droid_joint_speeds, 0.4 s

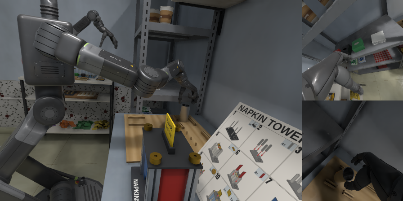R joints 68 21 -60 66 33 -76 51, 661 -169 131, -1 0 -100, 97 -23 -1, 66, tips 15 6 124, 24 87 125, 6 87 125, -10 40 66, -21 40 59. L joints -5 89 48 116 92 -95 26, 341 428 398, 0 0 -100, -100 0 0, 96, tips 15 12 123, 21 -106 124, 4 -106 125, -13 -107 122, -28 -104 102. Torso joints 335. Base. Camera 39 -859 399, 46 83 -30, 88 -46 9

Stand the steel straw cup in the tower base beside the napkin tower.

[0.00, -0.01, 0.00, -0.01, 0.00, 0.00, 0.00, 0.31, 0.000, 0.000, 0.000, 0.000, 0.000, 0.000, 0.000, 0.000, 0.000, 0.000, 0.000, 0.000, 0.000, 0.000, 0.000, 0.00, 0.00, 0.00, -0.01, 0.00, 0.00, -0.01, 0.00, 0.000, 0.000, 0.000, 0.000, 0.000, 0.000, 0.000, 0.000, 0.000, 0.000, 0.000, 0.000, 0.000, 0.000, 0.000, 0.000, 0.000, 0.000, 0.000]
